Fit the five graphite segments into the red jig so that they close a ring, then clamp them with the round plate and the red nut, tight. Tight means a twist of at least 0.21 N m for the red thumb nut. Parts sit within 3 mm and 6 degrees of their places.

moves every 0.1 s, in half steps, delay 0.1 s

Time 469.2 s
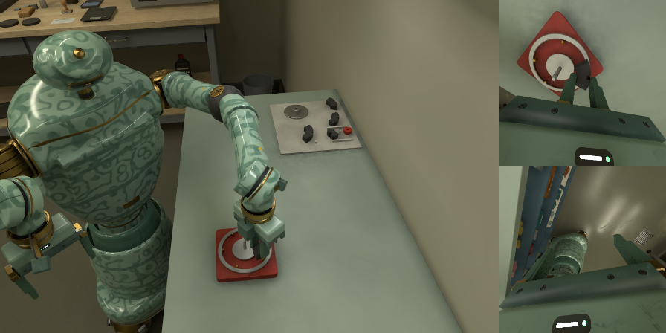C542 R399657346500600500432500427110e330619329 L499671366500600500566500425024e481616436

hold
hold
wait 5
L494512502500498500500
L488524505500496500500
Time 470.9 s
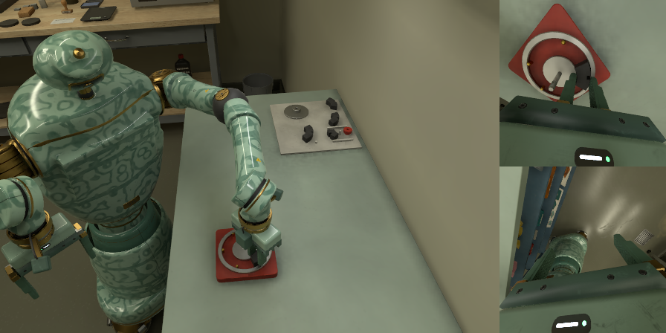C542 R399657346500600500432500427110e330619329 L497679367500600500567500426024e483619438

hold
hold
L500502500500500500515
L500502500500500500513
hold
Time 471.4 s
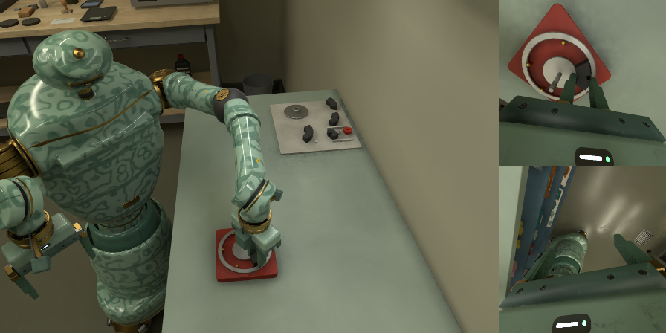C542 R399657346500600499432500427110e330619329 L497680367500600500567500426033e483619438

hold
L498492502
L500470504
L505446510500502500500
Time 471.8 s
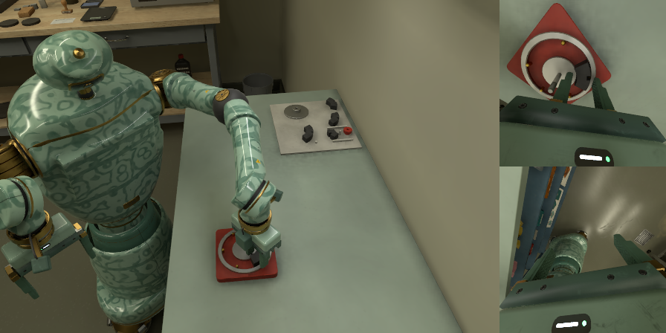C542 R399657346500600500432500427110e330619329 L497680367500600500567500426037e483619438

L517438533500504500500
L529442560500506500500
L543458581500506500500
L547476593500506500500e549468586
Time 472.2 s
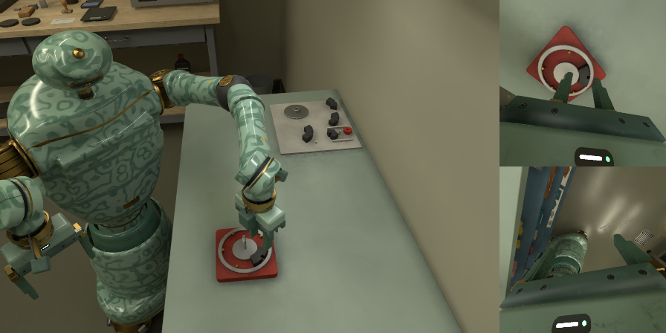C542 R399657346500600500432500427110e330619329 L501668373501600500565500424037e487612445

L550490596500506502500e546480595
L550498598502506502500
L550500598502508500500
L550500596502508500500
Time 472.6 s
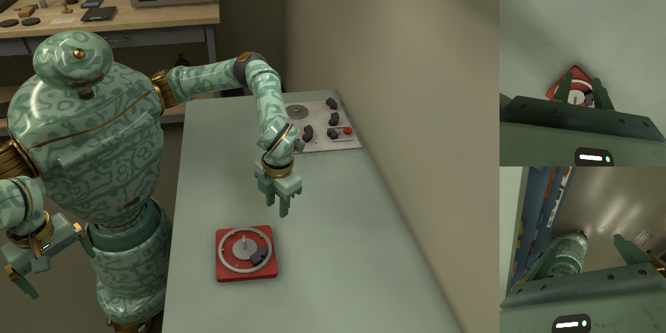C542 R399657346500600500432500427110e330619329 L512665393500600499562499421037e497607465

L550500596502506502500
L550500596502506502500
L550500596502508500500
L550500596500508500500
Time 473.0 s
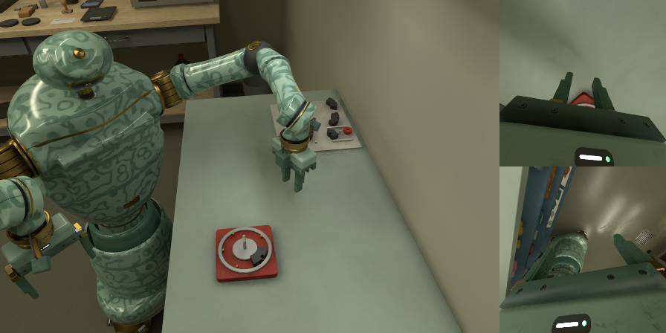C542 R399657346500600500432500427110e330619329 L523665414500600500558500418037e503609484

L550500596500506500500
L552500596502506500500
L552500596502506500500
L550498596502506500500
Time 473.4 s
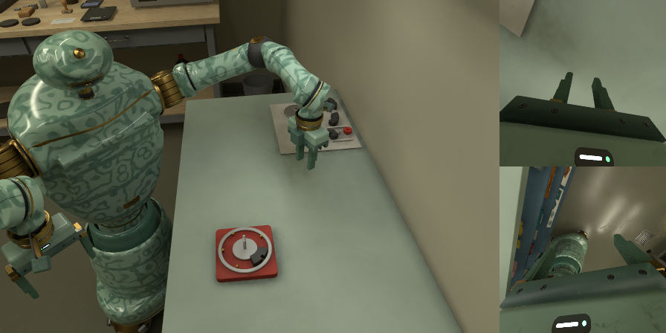C542 R399657346500600500432500427110e330619329 L534665435500600499553500415037e504613501

L550498596502506500500
L550500594500508500500
L550500594500508500500
L550500594502506500500
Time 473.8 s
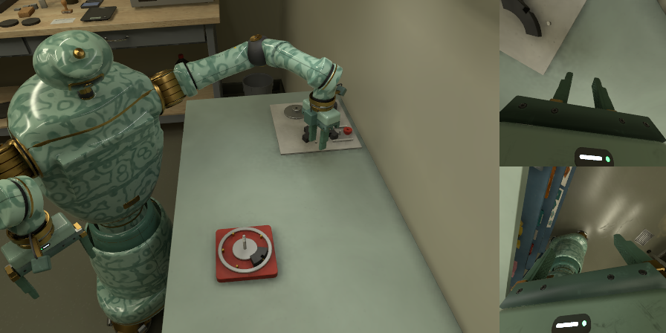C542 R399657346500600500432500427110e330619329 L545664456500600499549500413037e502617514

L550500594502506498500
L549504592502506498500
L545512585500506500500
L540518575500506500500
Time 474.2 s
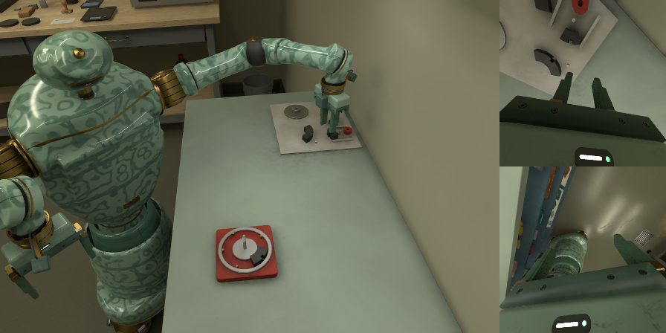C542 R399657346500600500432500427110e330619329 L556665477500600500544500410037e500621522

L526524548
L512526523
L505518508
L502506502
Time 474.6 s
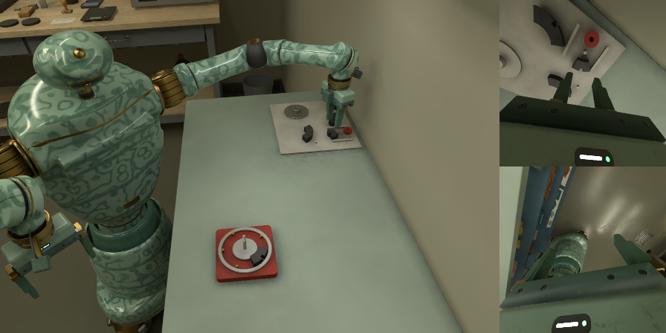C542 R399657346500600499432500427110e330619329 L562670488500600500542500409037e500625525

hold
hold
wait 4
L498500498
hold
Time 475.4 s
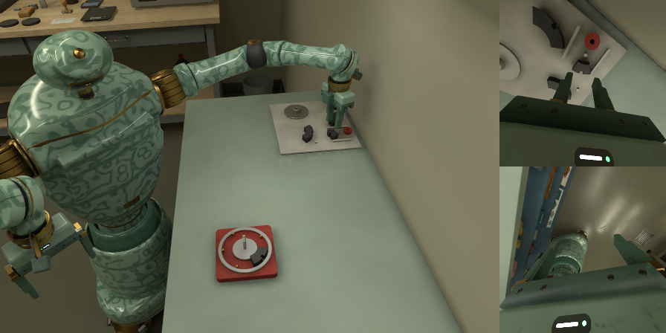C542 R399657346500600499432500427110e330619329 L562671488500600500542500409037e500625525

hold
L500498502
L498508502500500500521
L496524502
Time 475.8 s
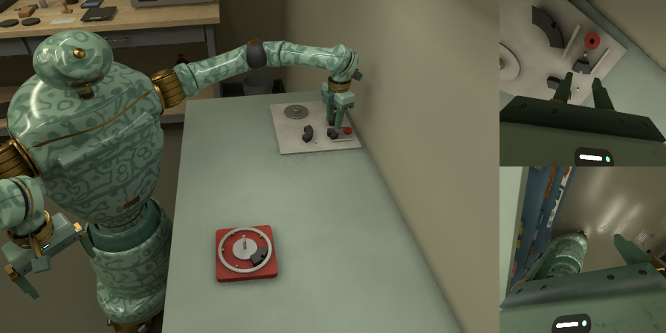C542 R399657346500600499432500427110e330619329 L562671488500600500542500409037e500625525

L496538502
L498542500
L498536500
L498524502
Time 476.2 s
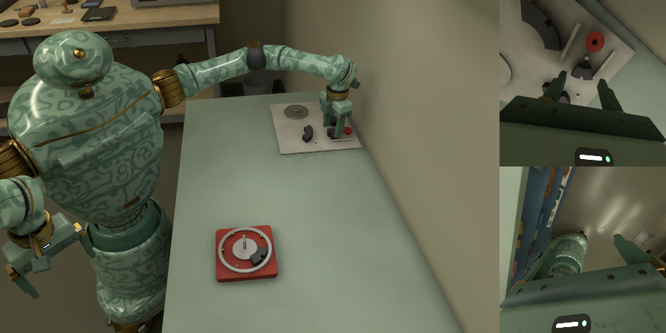C542 R399657346500600499432500427110e330619329 L561680488500600500542500409058e500628526

L498514502
hold
hold
hold
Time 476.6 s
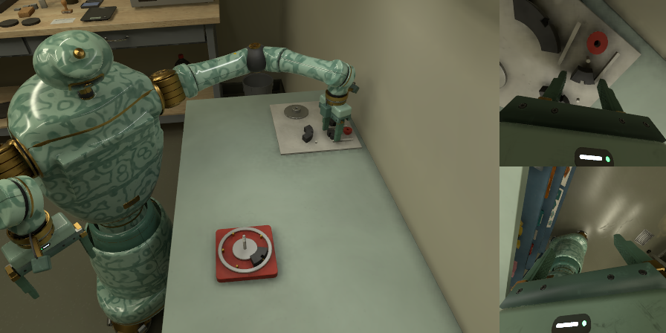C542 R399657346500600499432500427110e330619329 L561683488500600500542500409058e499629526

L500498500500500500480
hold
hold
hold
L498484500
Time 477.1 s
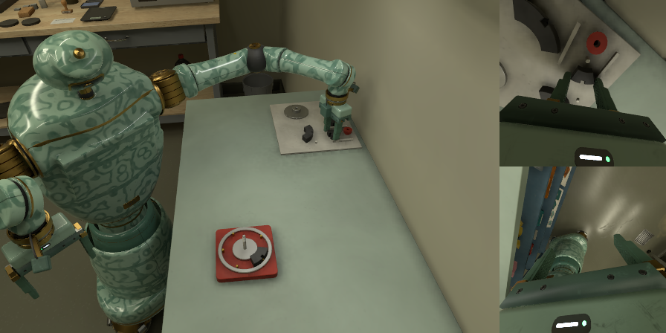C542 R399657346500600499432500427110e330619329 L561682488500600500542500409043e500629526

L498458500
L489438489500502500500e502472496
L475428468500504500500e500470494
L460438447500506500500e499478490
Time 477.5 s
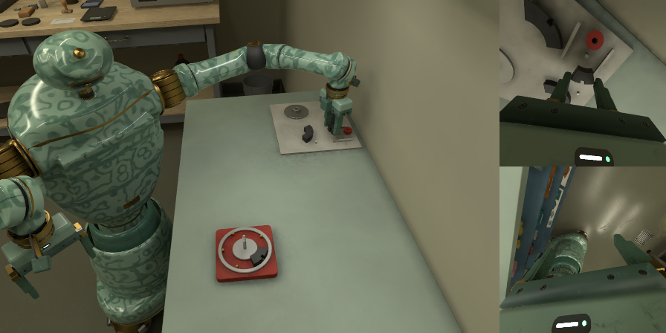C542 R399657346500600499432500427110e330619329 L561675487500600500541500409043e499626526

L446460432502506500500e501482488
L439478421500506500500e503482486
L435492417500508502500
L435498415500508502500
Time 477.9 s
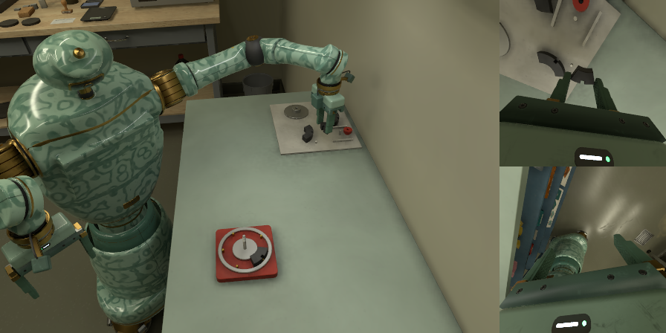C542 R399657346500600499432500427110e330619329 L550665473501600500537500407043e499621524

L435500417498506502500
L435500415498506502500
L435500415500508500500
L435500415500508500500
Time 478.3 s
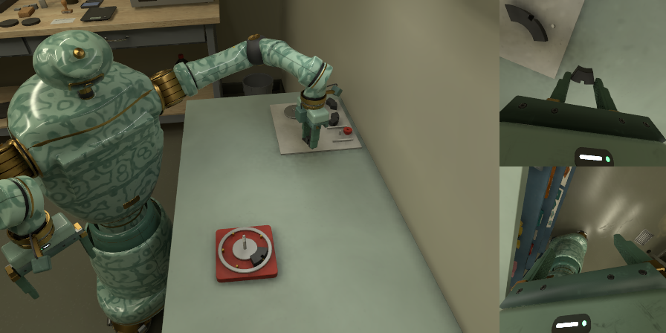C542 R399657346500600499432500427110e330619329 L536665455500600500532500405043e501618517

L435500415498506502500
L437500417498506502500
L437498417498508500500
L435498417498508500500
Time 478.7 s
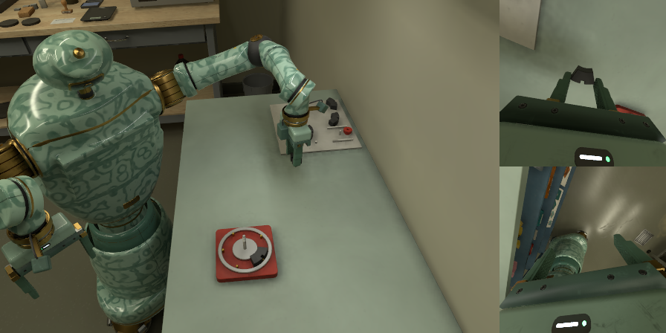C542 R399657346500600499432499427110e330619329 L523665436500600501527501404043e503614505

L435500417500506500500
L437500417500506500500
L437500417498508500500
L437498417498508500500
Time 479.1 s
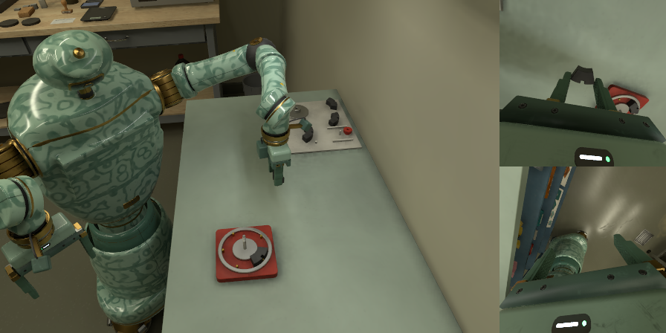C542 R399657346500600499432499427110e330619329 L509665417500600501522501402043e503610489

L437498417498506500500
L437498415498506500500
L435500415498508500500
L435500417498508500500
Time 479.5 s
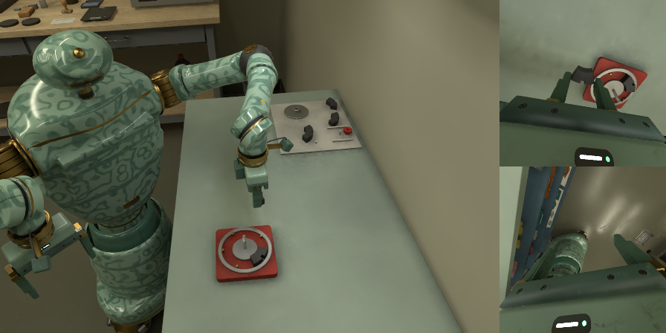C542 R399657346500600499432499427110e330619329 L495665399500600501517501401043e499607471

L437502417498506500500
L441512420500506500500
L448522430500506500500
L464528449498504500500
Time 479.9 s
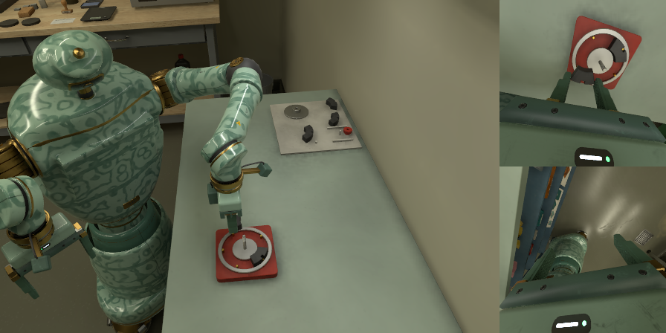C542 R399657346500600499432499427110e330619329 L482666381500600501512501401043e491608452

L482532473
L495524492498502500500
L498510500
L500502500
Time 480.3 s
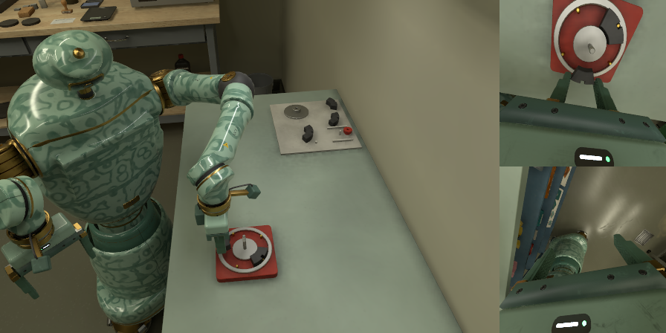C542 R399657346500600499432500427110e330619329 L477673373500600501509501400043e487612445

hold
hold
L500498502
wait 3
L498498502
hold
hold
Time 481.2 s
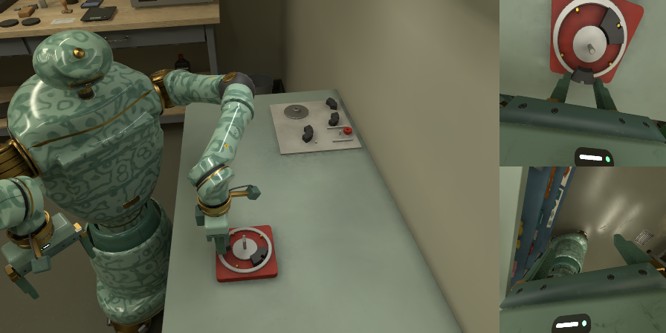C542 R399657346500600500432500427110e330619329 L476673373500600500509500400043e487612445

hold
L502508502
L504516504500502500500
L502520504
L500518502
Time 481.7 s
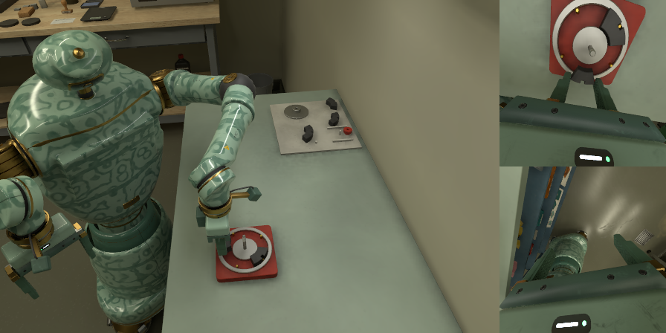C542 R399657346500600500432500427110e330619329 L477675374500600501509501400043e488613445

L500516500
L498516502
L498512502
L498506502
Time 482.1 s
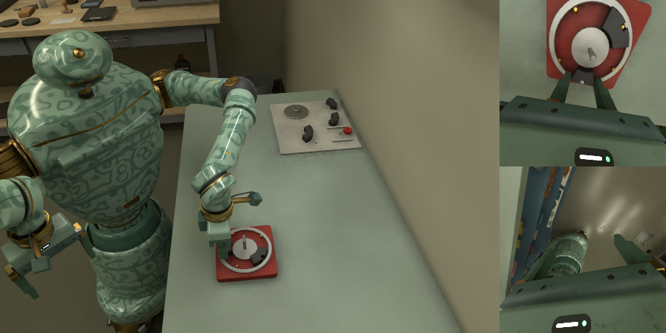C542 R399657346500600500432500427110e330619329 L477679374500600500508500400043e488615445

L498502502
L498502502500500500500
hold
hold
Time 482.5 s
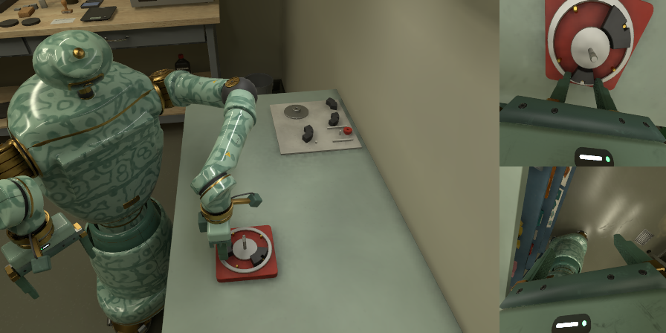C542 R399657346500600499432500427110e330619329 L477679374500600500508500400043e488616445

L498502502500500500515
hold
hold
hold
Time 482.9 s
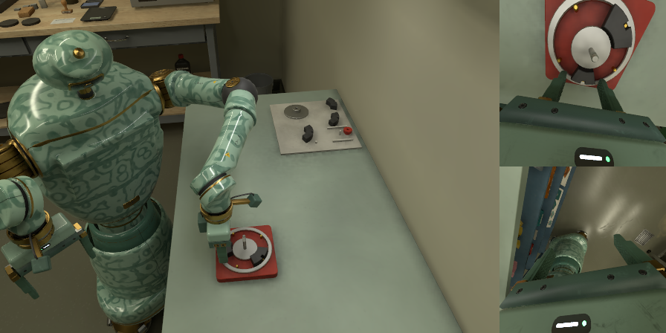C542 R399657346500600500432500427110e330619329 L477680374500600500508500400058e489616445

L500484502500502500500
L502460506500506500500
L512446523500514500500
L526450548500526500500
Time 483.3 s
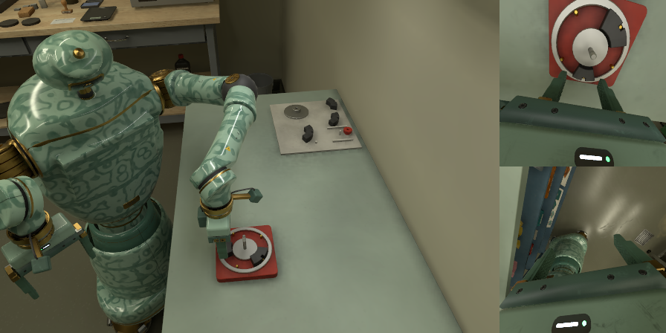C542 R399657346500600500432500427110e330619329 L478675375500600500505500400058e489614446

L538464569502534500500
L544480579502536500500
L545490583500538500500
L547496585500538500500
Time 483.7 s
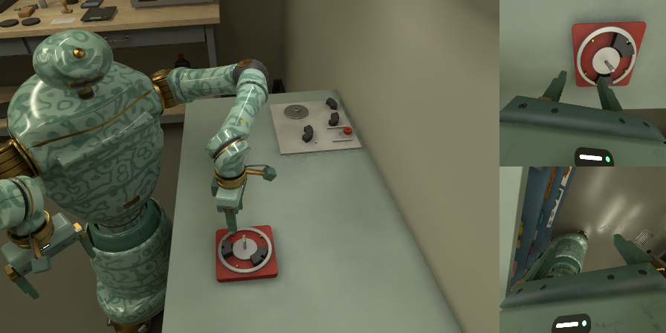C542 R399657346500600500432500427110e330619329 L486668389500600499480500402058e496611459

L547500585502538500500
L547502585502538500500
L547500585502538500500
L547500585502538500500
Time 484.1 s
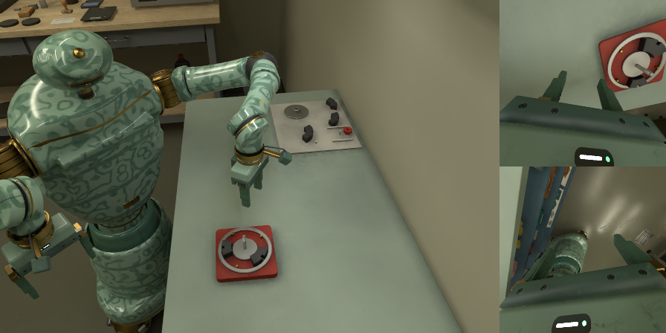C542 R399657346500600500432500427110e330619329 L496668408501600499453499412058e503614478

L547500583502538500500
L547500583502538500500
L547500585502538500500
L545500585502538500500
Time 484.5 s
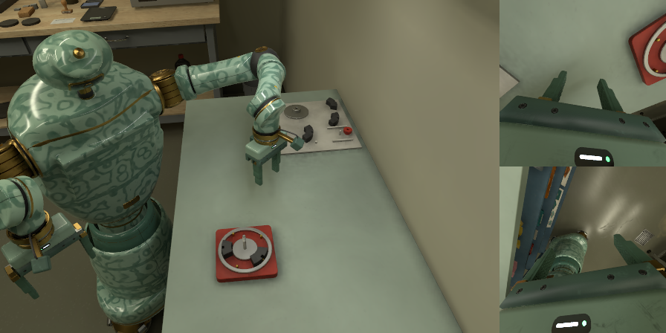C542 R399657346500600500432500427110e330619329 L507668425500600499430500429058e506619496

L547500585502538500500
L547500585502538500500
L547500585502538500500
L547500585502538500500
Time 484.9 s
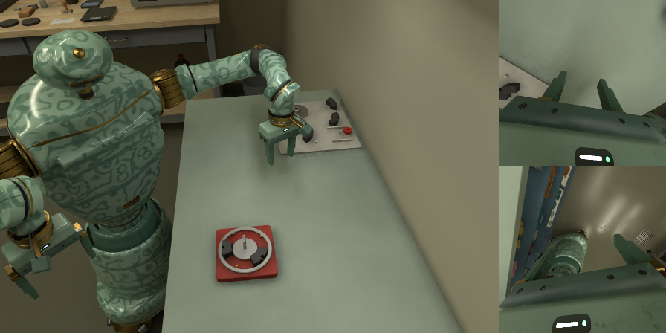C542 R399657346500600500432500427110e330619329 L517668444500600499412500452058e504624512

L547500583502538500500
L547500583502538500500
L547500583502538498500
L547500583502536498500
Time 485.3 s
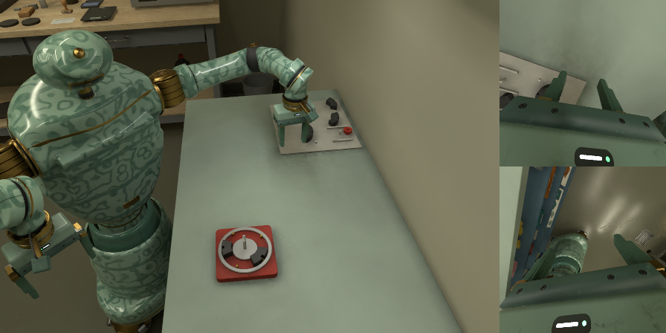C542 R399657346500600500432500427110e330619329 L527667462500600500402500479058e500628525

L547500583500536500500
L547500583500538500500
L544502579502536498500
L540506575502534498500
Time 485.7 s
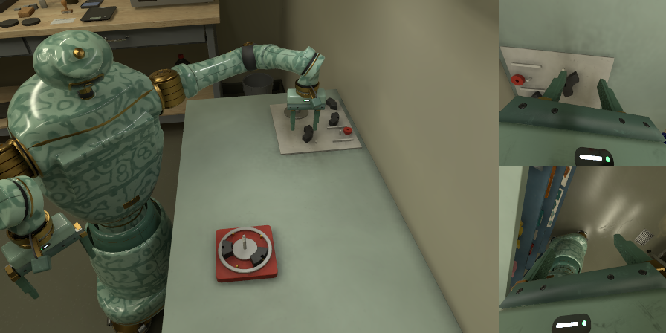C542 R399657346500600500432500427110e330619329 L537668480500600499400500507058e495631534

L531510558502526500500
L521514534500514500500
L511514517500506498500
L505506508
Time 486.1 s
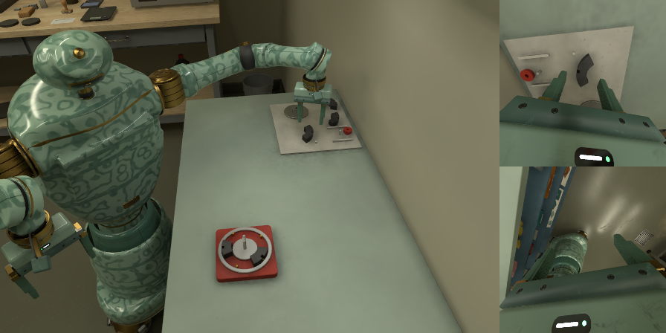C542 R399657346500600500432500427110e330619329 L544670491500600500403500523058e492633538

L500502502500502500500
hold
L498500500
hold
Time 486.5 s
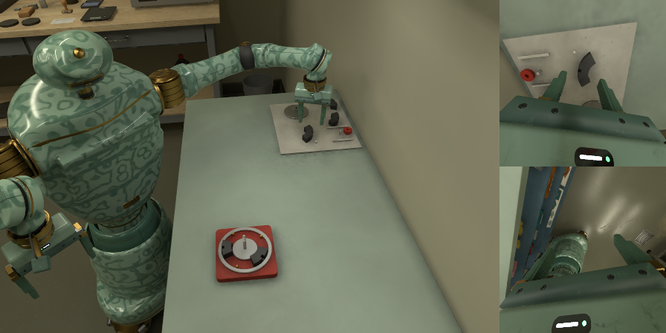C542 R399657346500600499432500427110e330619329 L544671491500600500403500525058e492633539

hold
L498516502500498500480
L496534502
L496540500500498500500
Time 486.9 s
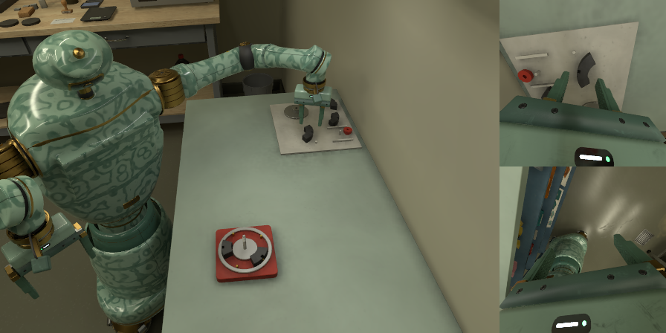C542 R399657346500600499432500427110e330619329 L544674491500600500403500524038e492633539

L498538500
L498530500
L500520502
L500510502
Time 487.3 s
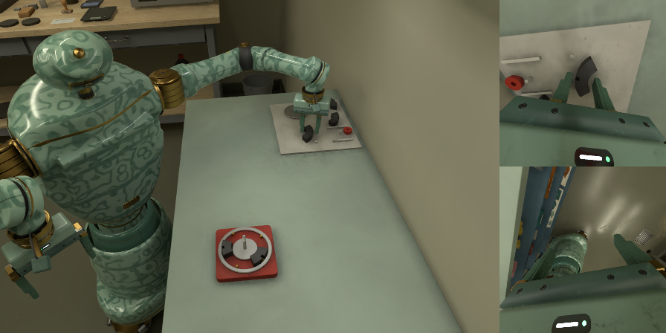C542 R399657346500600499432500427110e330619329 L543681491500600500403500523038e491634540

hold
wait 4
L500500498
hold
hold
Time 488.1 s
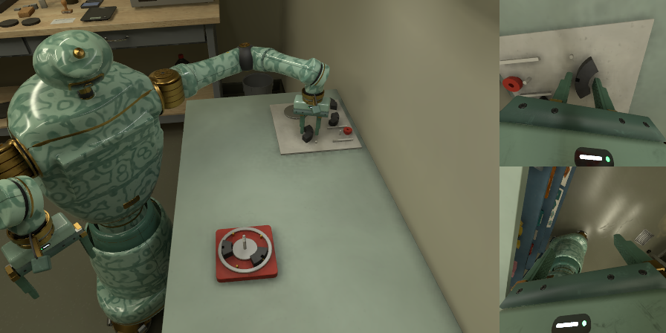C542 R399657346500600499432500427110e330619329 L543682491500600500403500523038e491635541

hold
L498498500500500500481
hold
hold
hold
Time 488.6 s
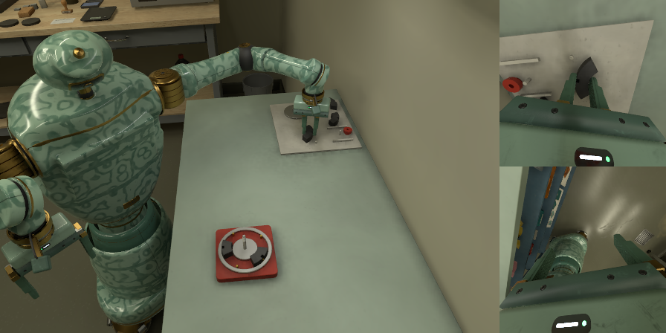C542 R399657346500600499432500427110e330619329 L543682491500600500403500523024e491635540

L500484500
L498456500500498498494
L491440483500492498500
L478438452500484500500
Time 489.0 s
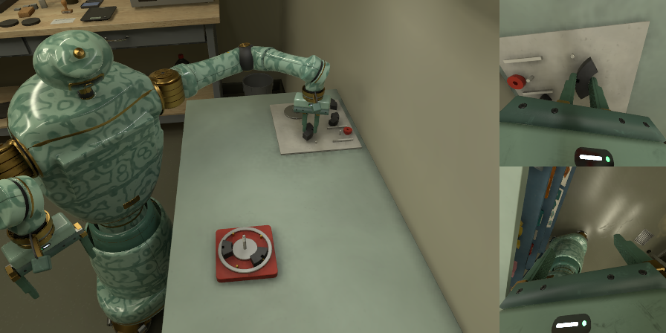C542 R399657346500600499432500427110e330619329 L543678491500600500403500523024e491634540

L468452422502478502500
L460472407500476502500
L458488401500476500500e528484452
L458494401500476500500
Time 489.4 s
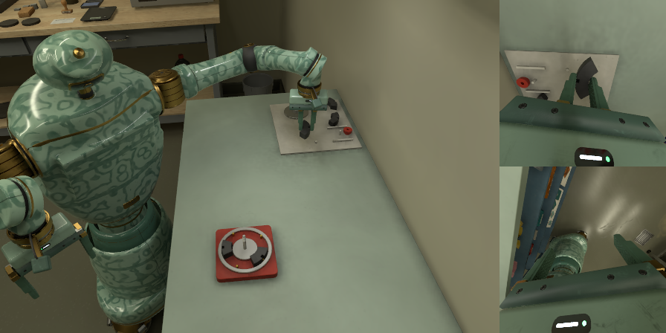C542 R399657346500600499432500427110e330619329 L537668476500600500400500508024e496632533

L458496401498476500500
L456500401498474502500
L456500399498474500500
L458498399498476500500
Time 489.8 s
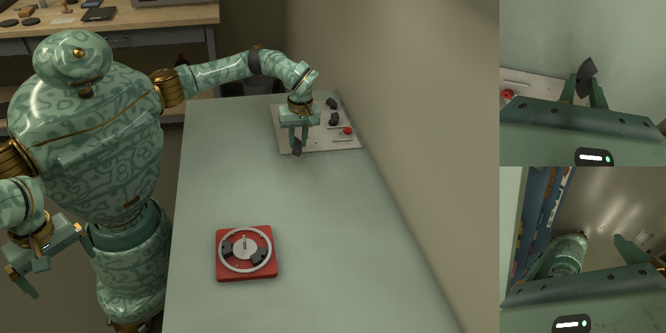C542 R399657346500600499432499427110e330619329 L528668454500600501401500489024e502628519

L458498399498476500500
L458498399498476500500
L458500401500476500500
L458498399498474500500
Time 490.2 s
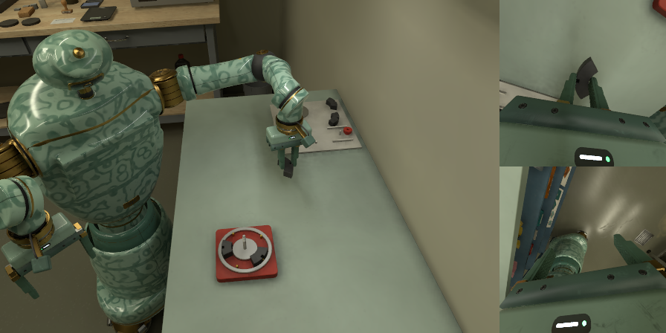C542 R399657346500600499432499427110e330619329 L519668432500600500404500470024e506625502

L458498399498474500500
L458498399498476500500
L458500401498476500500
L458500401498476500500
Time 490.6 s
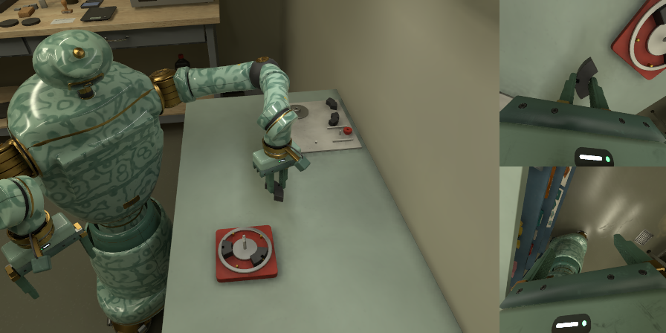C542 R399657346500600499432499427110e330619329 L510668409500600501412500453024e505621481

L460502403498476498500
L463508411498478498500
L470514430498482500500
L485522459498490500500
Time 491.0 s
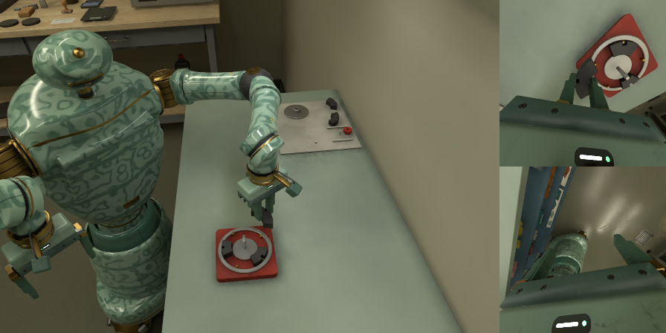C542 R399657346500600499432499427110e330619329 L501669388500600501422501438024e499619460

L495522482
hold
hold
hold
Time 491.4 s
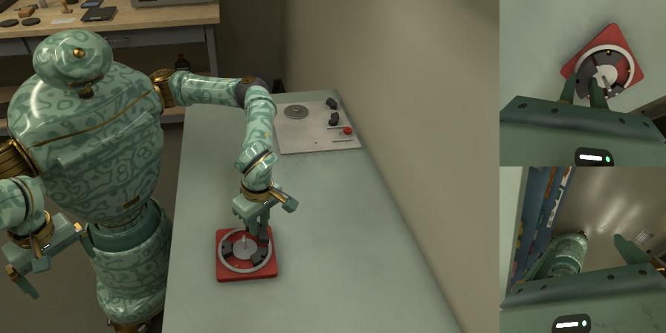C542 R399657346500600499432500427110e330619329 L499673382500600500425500434024e496621455

hold
hold
L500500502500498500500
hold
hold
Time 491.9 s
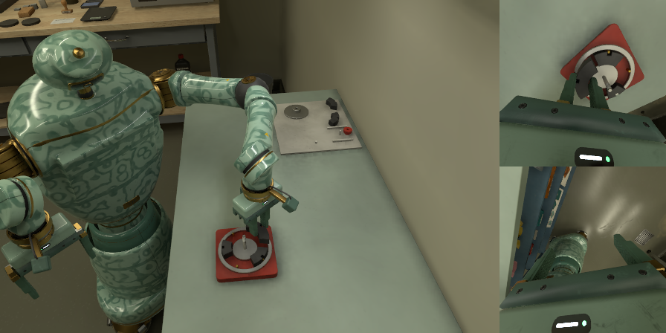C542 R399657346500600500432500427110e330619329 L499673382500600500425500434024e496621455

hold
L498508500500502500500
L498516498
L498514498500502500500
L498508496
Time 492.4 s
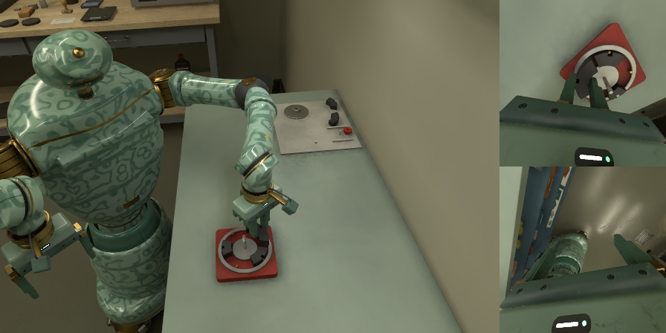C542 R399657346500600499432500427110e330619329 L499675382500600500424500434024e497622454

L496508498
L498512500
L498514502
L500514502
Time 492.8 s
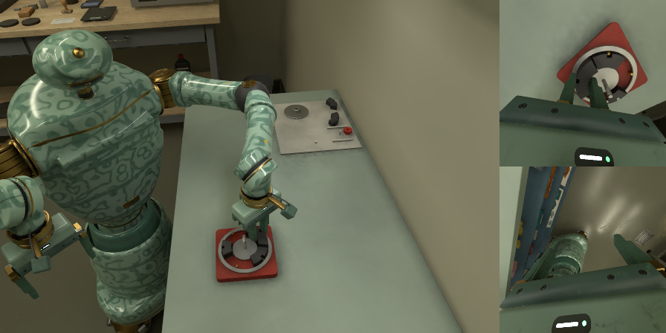C542 R399657346500600499432500427110e330619329 L498677382500600500424500435024e497624454

L500510502
L500504502
hold
hold
L500502502500500500514
